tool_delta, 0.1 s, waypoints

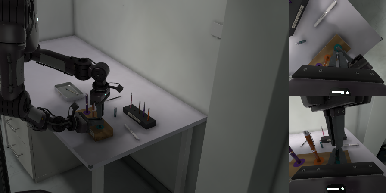R -146 923 1419, 82 21 53, 54 0 -84, 9. L -146 886 1419, 0 100 0, -30 0 -95, 9. Base. Camera 998, 3 48 87, 100 -6 0

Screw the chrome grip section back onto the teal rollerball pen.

R501500500500500500491 L499499500500500584491 B500500500
